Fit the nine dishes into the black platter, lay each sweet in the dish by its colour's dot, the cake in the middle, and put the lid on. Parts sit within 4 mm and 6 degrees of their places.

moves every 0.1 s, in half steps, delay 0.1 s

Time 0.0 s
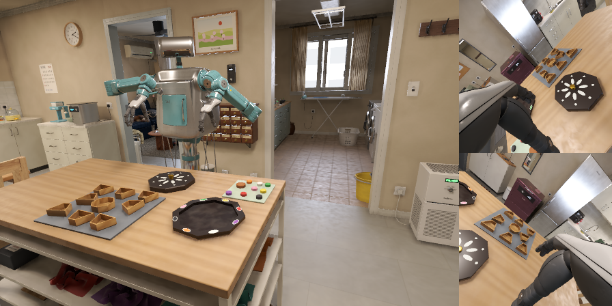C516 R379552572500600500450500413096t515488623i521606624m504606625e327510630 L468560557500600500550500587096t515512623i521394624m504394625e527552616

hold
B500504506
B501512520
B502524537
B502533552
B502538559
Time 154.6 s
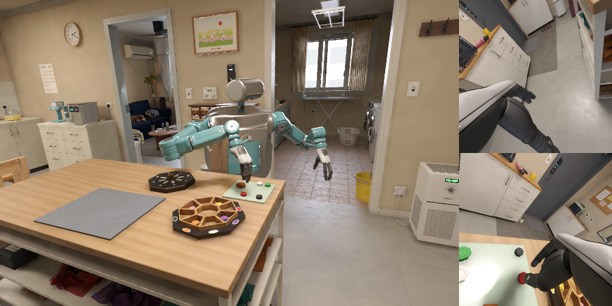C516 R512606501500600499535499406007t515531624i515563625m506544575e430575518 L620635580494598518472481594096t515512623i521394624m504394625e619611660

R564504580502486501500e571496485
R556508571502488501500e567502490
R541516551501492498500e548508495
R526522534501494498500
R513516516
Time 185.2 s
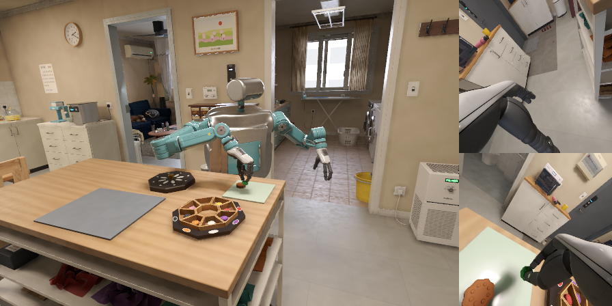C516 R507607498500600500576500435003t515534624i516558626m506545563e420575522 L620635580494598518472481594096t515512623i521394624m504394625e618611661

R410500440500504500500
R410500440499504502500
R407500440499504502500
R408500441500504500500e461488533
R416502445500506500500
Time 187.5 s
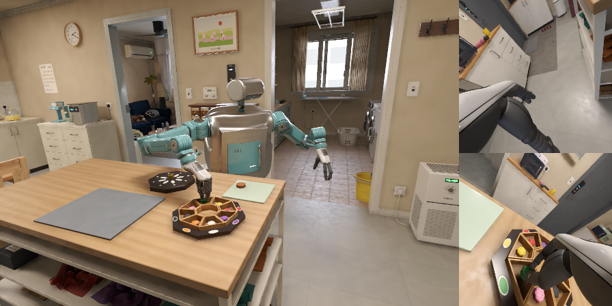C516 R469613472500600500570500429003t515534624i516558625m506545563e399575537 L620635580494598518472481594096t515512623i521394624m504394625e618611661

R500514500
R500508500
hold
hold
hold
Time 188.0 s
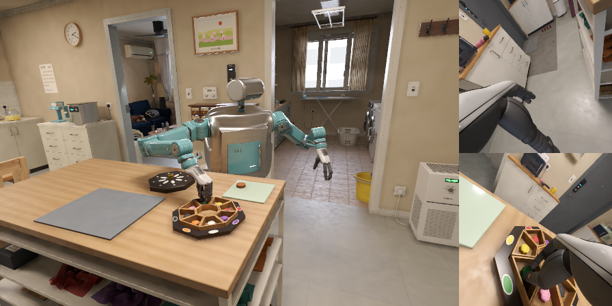C516 R469616472500600501570501429003t515534624i516558625m506545563e399576537 L620635580494598518472481594096t515512623i521394624m504394625e618611661

Rt501508497i501493497m500500501
R500502500t501504499i501497499m500500502
Rt500499500i500502500m500500506
Rt500497500i499504500m500499506
Ri499504500m500499505
R500496500
R500478500i500501500m500500502
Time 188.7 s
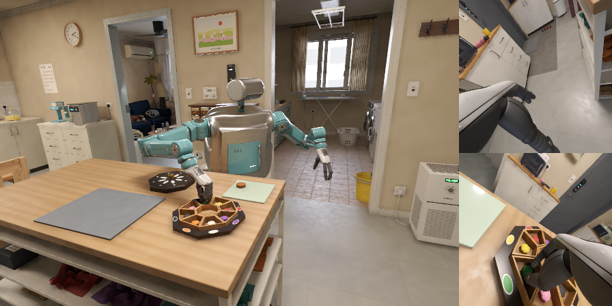C516 R469617472500600501570501429006t515532624i515562625m507544570e399576537 L620635580494598518472481594096t515512623i521394624m504394625e618611661

R500464500m500500502
R500472500m500500502
R500490500m500500502
Rm500500502
hold
hold
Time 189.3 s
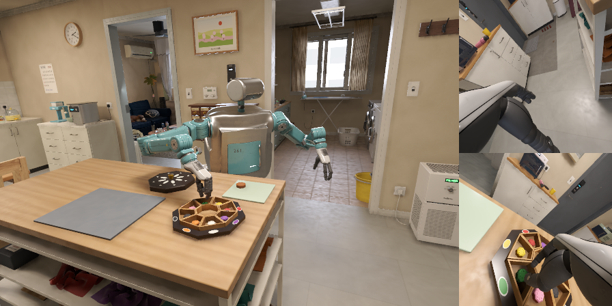C516 R469611472500600500570501429007t515531624i515563625m507544573e399575537 L620635580494598518472481594096t515512623i521394624m504394625e618611661

hold
hold
R498500499
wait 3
R508486509500496500500t500494500i500506500
R518472522500490500500t500488500i500512500
R536472545500478500500t500484500i499516500
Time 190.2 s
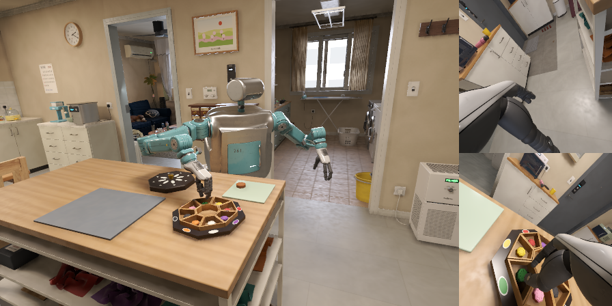C516 R469610472500600501571501430009t515530624i515564625m507544574e399575537 L620635580494598518472481594096t515512623i521394624m504394625e618611661

R551484564500468500500t500484500i499515500
R561494577500460500500i500510500e504496495
R566498584500458500500e506496492
R569500587500456500500
R569500587501456498500
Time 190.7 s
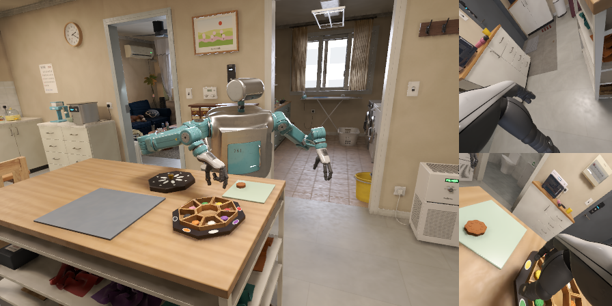C516 R482606489499600500588501453038t515511624i515583625m507544574e400573535 L620635580494598518472481594096t515512623i521394624m504394625e618611661

R569500587501456498500
R567502585501458498500
R564506580502460501500
R556512568502466501500
R538520549501476498500
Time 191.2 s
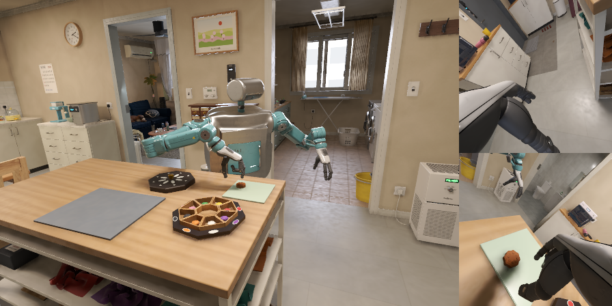C516 R499607512499600500599501490038t515510624i515583625m507544574e408576529 L620635580494598518472481594096t515512623i521394624m504394625e619611661

R523526529501486498500
R510520513500492500500
hold
hold
hold
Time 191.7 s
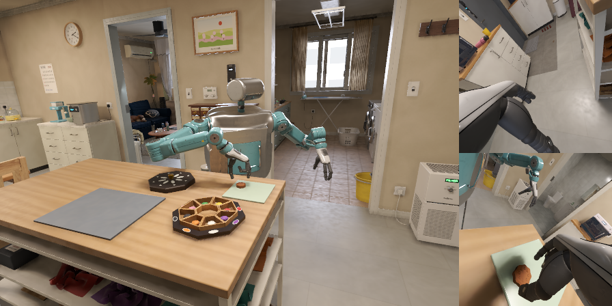C516 R505611519499600500600501503038t515510624i515583625m507544574e413579526 L620635580494598518472481594096t515512623i521394624m504394625e619611661

R500516500501502498500
R501532498e493508505
R498534499
R500526497
R500518500
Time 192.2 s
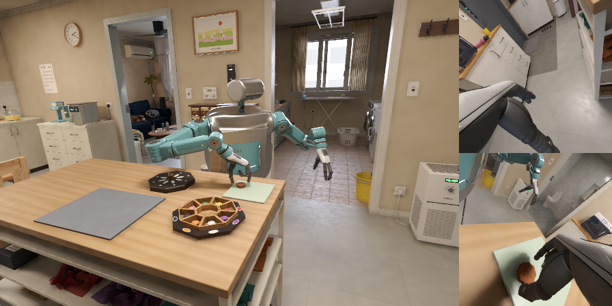C516 R505617519500600500600500502038t515510624i515583625m507544574e412580527 L620635580494598518472481594096t515512623i521394624m504394625e618611661

R500512500
hold
hold
hold
Rt500507500i500495500
hold
